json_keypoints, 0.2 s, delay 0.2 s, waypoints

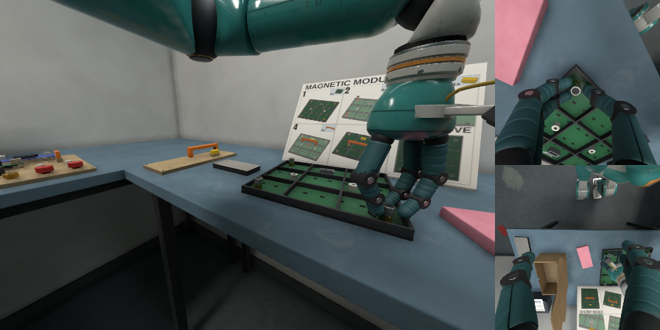R 290 -150 1085, 0 0 -100, 0 100 0, 126, tips 0 -75 146, 12 74 147, -12 74 147. L 440 0 832, 0 0 -100, -67 74 0, 15, tips 0 16 146, 12 -16 147, -12 -16 147. Base. Head 33 16. Camera 172 50 941, 81 52 -27, 54 -84 0
{"right": {"points": [289.7, -149.8, 1204.7, 289.8, -222.9, 1084.7, 289.8, -76.8, 1084.7], "thumb": [0.0, -74.9, 145.6], "index": [11.5, 73.6, 146.7], "middle": [-11.5, 73.6, 146.7]}, "left": {"points": [440.2, -0.1, 952.1, 428.5, 12.8, 832.1, 452.2, -13.1, 832.2], "thumb": [0.0, 16.1, 145.8], "index": [11.5, -16.1, 146.8], "middle": [-11.5, -16.0, 146.5]}, "base": [0.0, 0.0, 0.000], "head": [0.569, 0.273]}

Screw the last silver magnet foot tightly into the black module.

{"right": {"points": [289.9, -149.9, 1204.6, 290.1, -223.0, 1084.6, 290.1, -76.9, 1084.5]}, "left": {"points": [439.9, -1.5, 952.1, 421.4, 5.8, 832.1, 458.6, -8.9, 832.2], "thumb": [0.0, 18.4, 145.8], "index": [11.5, -18.1, 146.8], "middle": [-11.5, -18.4, 146.5]}, "base": [0.0, 0.1, 0.000], "head": [0.566, 0.272]}
